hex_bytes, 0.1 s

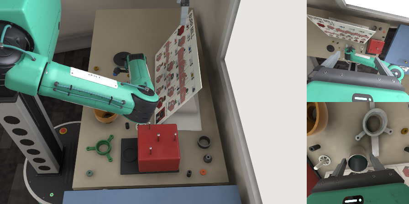R -68 1081 877, 0 100 0, -3 0 100, 74. L 94 577 822, 0 100 0, 3 0 -100, 110. Base. Camera 1887, 0 79 61, 100 0 0

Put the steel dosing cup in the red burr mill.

8027FA80880080080094F800800800800800800000800800800
